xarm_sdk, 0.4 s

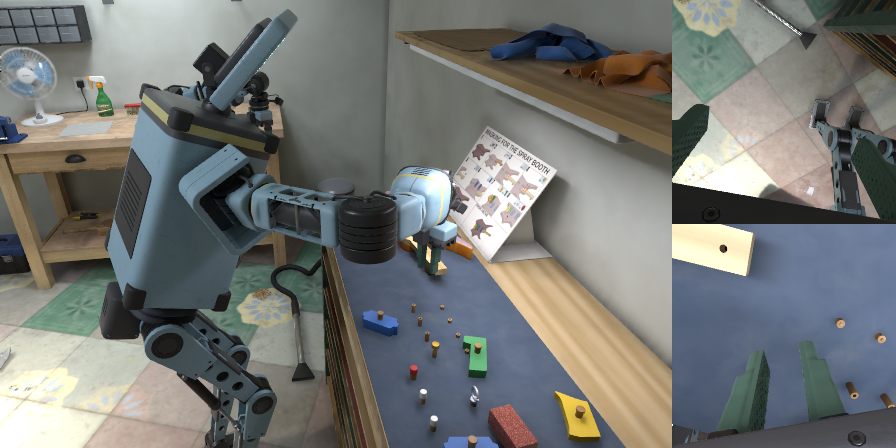R 431 -425 103, 0 -1 -100, 20 -98 1, 25. L 374 415 190, 1 0 -100, -2 -100 0, 110. Base. Camera -233 -1136 711, 45 77 -46, 86 -51 -2
right.set_servo_cartesian([431.2, -425.1, 102.8, 179.5, -0.1, 11.8])
right.set_gripper_position(190)
left.set_servo_cartesian([374.3, 415.0, 190.2, 180.0, -0.6, -1.0])
left.set_gripper_position(850)
base.move(0.0, 0.0, 0.0)

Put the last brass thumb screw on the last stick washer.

right.set_servo_cartesian([370.4, -509.7, 103.3, 179.5, 0.5, 39.2])
left.set_servo_cartesian([374.4, 414.9, 190.8, 180.0, -0.6, -1.0])
base.move(0.1, 0.1, 0.0)
